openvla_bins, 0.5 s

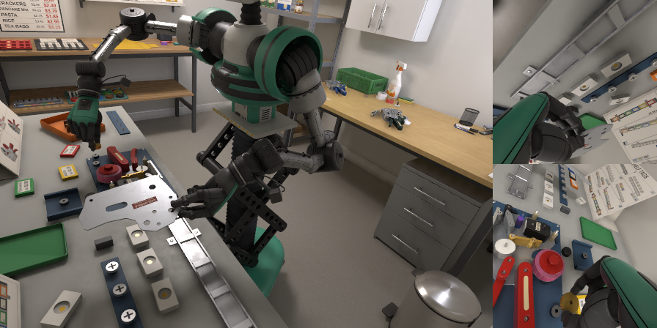R -457 -61 910, -10 85 51, 9 52 -85, 14, tips 15 26 124, 15 65 125, 7 44 67, -10 40 60, -21 40 54. L -145 87 629, -88 8 -47, 25 -77 -59, 0, tips 15 -42 124, 23 -53 124, 6 -53 125, -10 -43 56, -22 -42 51. Base. Camera 537, 10 -85 -51

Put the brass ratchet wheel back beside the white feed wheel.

186 135 118 140 37 73 0 128 128 128 128 130 129 128 129 126 128 129 126 127 130 126 128 128 128 128 128 128 0 128 128 128 128 128 128 128 128 128 128 128 128 128 128 128 128 128 128
